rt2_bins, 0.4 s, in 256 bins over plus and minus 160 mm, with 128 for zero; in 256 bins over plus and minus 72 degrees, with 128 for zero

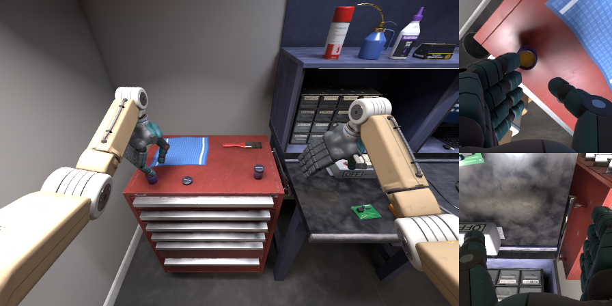R 649 -388 122, 25 0 -97, 0 100 -1, 156, tips 0 -96 181, 43 93 184, 14 93 184, -14 93 184, -43 93 184. L 677 314 112, -1 0 -100, 77 -64 -1, 41, tips 0 34 181, 43 -32 184, 14 -32 184, -14 -32 184, -43 -32 184. Camera 110 0 594, 79 0 -61, 0 -100 0

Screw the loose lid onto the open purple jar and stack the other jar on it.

0 128 127 128 128 128 128 0 128 128 128 128 128 128 128 128 128 128 128 128 128 128 128 128 103 125 128 127 69 161 128 129 128 128 127 128 128 127 128 128 127 128 128 127 128
